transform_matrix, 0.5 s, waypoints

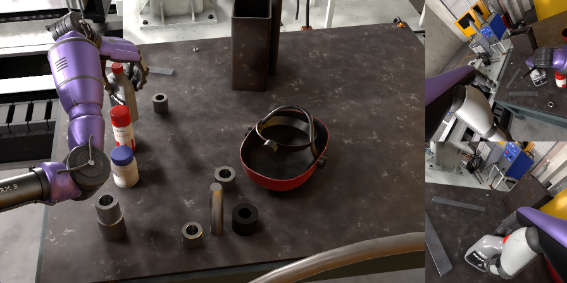R 952 -148 163, 0 0 -100, 98 -18 0, 51, tips 27 40 218, 37 117 220, 7 118 220, -22 113 213, -48 114 191. L 657 121 562, 0 0 -100, -100 0 0, 168, tips 26 19 216, 37 -182 218, 7 -183 219, -22 -184 213, -49 -181 180. Camera 4 -1315 1292, 56 45 -69, 61 -79 -2
right matrix: 0.177 0.984 -0.001 0.952 0.984 -0.177 0.003 -0.148 0.003 -0.001 -1.000 0.163; gripper: 0.051; thumb: 0.027 0.040 0.218; index: 0.037 0.117 0.220; middle: 0.007 0.118 0.220; ring: -0.022 0.113 0.213; little: -0.048 0.114 0.191
left matrix: 0.000 -1.000 0.002 0.657 -1.000 0.000 0.003 0.121 -0.003 -0.002 -1.000 0.562; gripper: 0.168; thumb: 0.026 0.019 0.216; index: 0.037 -0.182 0.218; middle: 0.007 -0.183 0.219; ring: -0.022 -0.184 0.213; little: -0.049 -0.181 0.180

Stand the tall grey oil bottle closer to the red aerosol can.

right matrix: 0.178 0.984 -0.001 0.951 0.984 -0.178 0.002 -0.149 0.002 -0.002 -1.000 0.137; gripper: 0.037; thumb: 0.028 0.064 0.212; index: 0.037 0.103 0.216; middle: 0.007 0.109 0.216; ring: -0.022 0.111 0.212
left matrix: 0.000 -1.000 0.002 0.657 -1.000 0.000 0.003 0.121 -0.003 -0.002 -1.000 0.563; thumb: 0.026 0.018 0.216
